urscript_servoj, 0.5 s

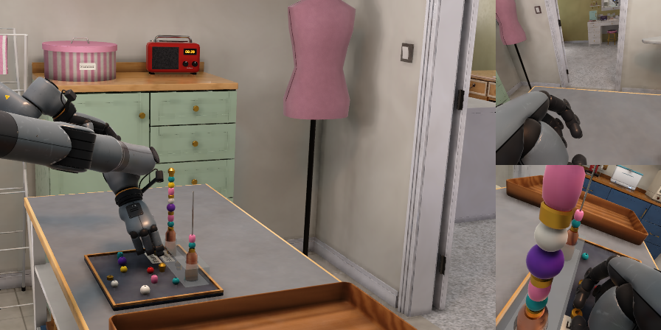R joints 78 0 -82 37 -125 101 -21, 581 31 27, 29 -4 -96, -16 -99 -1, 1, tips 18 32 107, 25 56 109, 6 44 69, -13 40 61. L joints 47 111 -70 138 33 -34 122, 530 294 213, 26 -43 -87, -86 -51 -1, 10, tips 17 -28 107, 26 -64 109, 6 -44 75, -13 -40 66. Torso joints 707. Base. Camera 78 -1494 640, 42 88 -23, 90 -43 4
servoj([1.3659, -0.0025, -1.4347, 0.6543, -2.1815, 1.7622, -0.3665]) # right
rq_move(251) # right
set_thumb([0.018, 0.032, 0.107]) # right
set_index([0.025, 0.056, 0.109]) # right
set_middle([0.006, 0.044, 0.069]) # right
set_ring([-0.013, 0.040, 0.061]) # right
servoj([0.8260, 1.9424, -1.2265, 2.4062, 0.5766, -0.5911, 2.1273]) # left
rq_move(230) # left
set_thumb([0.017, -0.028, 0.107]) # left
set_index([0.026, -0.064, 0.109]) # left
set_middle([0.006, -0.044, 0.075]) # left
set_ring([-0.013, -0.040, 0.066]) # left
set_torso([0.707])
set_base([0.000, 0.000, 0.0000])

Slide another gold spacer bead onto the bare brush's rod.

servoj([1.5032, 0.4141, -1.4909, 1.2467, -2.0422, 1.8223, -0.3794]) # right
rq_move(255) # right
set_thumb([0.018, 0.036, 0.106]) # right
set_index([0.025, 0.052, 0.107]) # right
set_middle([0.006, 0.044, 0.068]) # right
set_ring([-0.013, 0.041, 0.060]) # right
servoj([0.8243, 1.9409, -1.2297, 2.4043, 0.5695, -0.5896, 2.1314]) # left
rq_move(229) # left
set_index([0.025, -0.064, 0.109]) # left
set_middle([0.006, -0.044, 0.074]) # left
set_torso([0.709])
set_base([0.000, 0.000, 0.0002])
